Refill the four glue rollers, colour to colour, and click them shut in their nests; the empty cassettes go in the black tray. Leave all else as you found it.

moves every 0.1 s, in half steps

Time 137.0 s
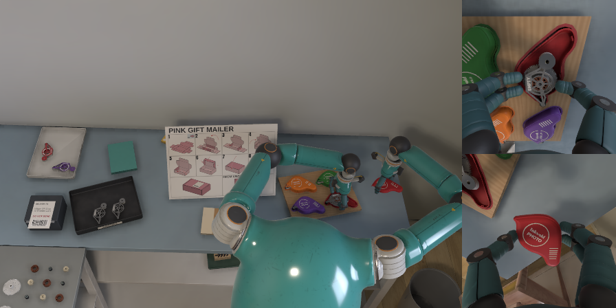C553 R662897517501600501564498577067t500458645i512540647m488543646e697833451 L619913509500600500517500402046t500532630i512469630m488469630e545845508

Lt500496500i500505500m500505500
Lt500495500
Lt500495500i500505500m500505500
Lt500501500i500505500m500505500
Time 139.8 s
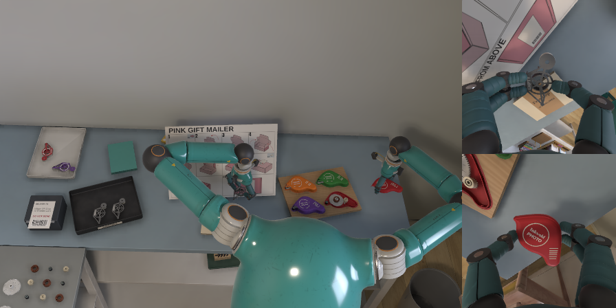C553 R662897517501600501564498577067t500458645i512540647m488543646e697833451 L524897505500600500567500426035t500527629i512475631m488475631e452824487

L375500495499478502500
L376498498500478500500
L376500498500478500500
L377500496500478500500
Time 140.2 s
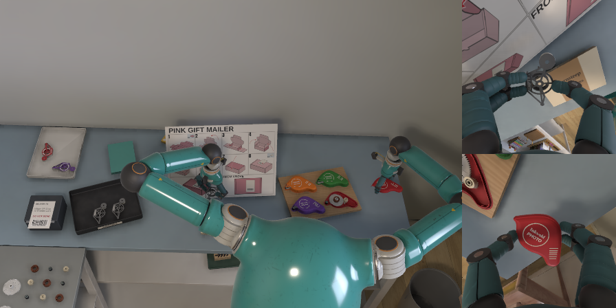C553 R662897517501600501564498577067t500458645i512540647m488543646e697833451 L496897504500600500578500438035t500527629i512475631m488475631e440814462

L375500495499478502500
L374500497499478502500
L374502497500480500500
L374502497502480501500
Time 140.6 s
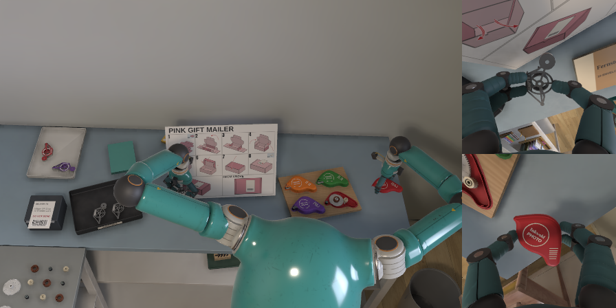C553 R662897517501600501564498577067t500458645i512540647m488543646e697833451 L464897503500600500588500453035t500527629i512475631m488475631e439805443

L376500498502478501500
L377500501500478500500e499496475
L377500505499480502500e495504488
L375500509499480502500e496508504
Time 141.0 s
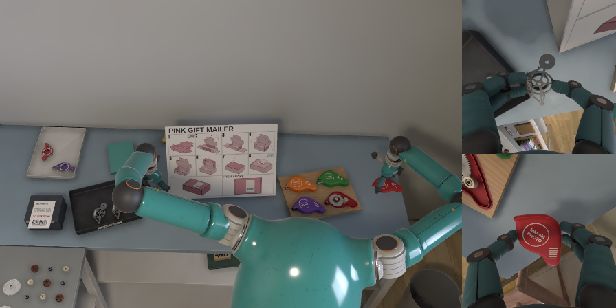C553 R662896517501600502564498577067t500458645i512540647m488543646e697833451 L436897504500600500595500468035t500527629i512475631m488475631e439803437

L375502513500478500500e495512518
L377502517502478501500t500497500i500503499m500504499e495518529
L377500518501478503500e495522538
L382502517499480502500
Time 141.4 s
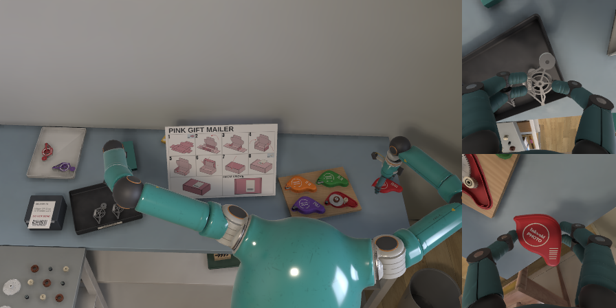C553 R662897517501600501564498577067t500458645i512540647m488543646e697833451 L412897506500600500598500483035t500527630i512476631m488475631e437807444

L402516516501484503500
L428536511501488503500
L461558507t500496498m500503499
L486570502t500495498i500504499m500504499
